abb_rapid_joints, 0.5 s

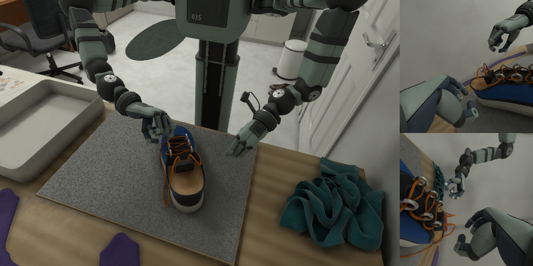R joints 92 28 54 83 -24 -12 -123, 600 32 161, 59 50 -63, -17 84 51, 9, tips 15 24 91, 15 55 92, 5 36 62, -9 33 56. L joints 117 28 -5 110 -54 29 -47, 543 188 116, 34 -47 -81, -89 11 -43, 7, tips 15 -26 91, 15 -54 92, 6 -37 62, -8 -34 55. Torso joints 742. Base. Camera 939 224 582, -68 -19 -71, -30 95 3
T_ROB_R: MoveAbsJ [92.0,27.7,54.3,82.9,-24.0,-12.2,-123.2], vmax, fine, tool0;
T_ROB_R: g_MoveTo 8.8;
T_ROB_R: Set_thumb [14.7,24.2,90.5];
T_ROB_R: Set_index [14.6,54.9,91.5];
T_ROB_R: Set_middle [5.2,36.3,62.2];
T_ROB_R: Set_ring [-8.7,33.4,55.7];
T_ROB_L: MoveAbsJ [117.0,28.1,-5.1,110.2,-53.8,28.6,-47.5], vmax, fine, tool0;
T_ROB_L: g_MoveTo 6.9;
T_ROB_L: Set_thumb [14.7,-25.5,91.0];
T_ROB_L: Set_index [14.8,-53.6,91.8];
T_ROB_L: Set_middle [5.6,-36.5,61.9];
T_ROB_L: Set_ring [-8.0,-33.6,55.4];
Set_torso [742.2];
Set_base [0.0,0.0,0.0];

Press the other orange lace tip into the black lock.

T_ROB_R: MoveAbsJ [92.7,35.0,55.1,91.4,-18.1,-6.6,-107.2], vmax, fine, tool0;
T_ROB_R: g_MoveTo 9.0;
T_ROB_R: Set_thumb [14.7,24.1,90.5];
T_ROB_R: Set_index [14.6,54.7,91.5];
T_ROB_R: Set_middle [5.1,36.3,62.8];
T_ROB_R: Set_ring [-8.7,33.2,55.3];
T_ROB_L: MoveAbsJ [126.6,28.9,-9.5,117.2,-52.8,26.4,-47.4], vmax, fine, tool0;
T_ROB_L: Set_thumb [14.6,-25.5,91.0];
T_ROB_L: Set_index [14.7,-53.0,92.0];
T_ROB_L: Set_middle [5.6,-36.4,61.3];
T_ROB_L: Set_ring [-8.0,-33.7,55.1];
